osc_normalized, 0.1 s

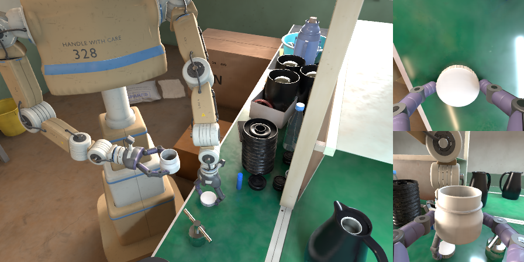R 397 95 210, 55 84 -5, 84 -55 0, 57, tips 0 -37 145, 0 37 146. L 440 223 16, 0 0 -100, 87 50 0, 57, tips 0 36 146, 0 -37 147. Camera 1020 -46 861, -72 28 -63, 38 93 -2

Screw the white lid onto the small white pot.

[0.000, 0.000, 0.000, 0.000, 0.000, 0.000, 0.33, 0.000, 0.000, 0.000, 0.000, 0.000, 0.000, 0.000, 0.000, 0.000, 0.000, 0.000, 0.000, 0.39, 0.000, -0.063, -0.018, 0.000, 0.093, -0.031]
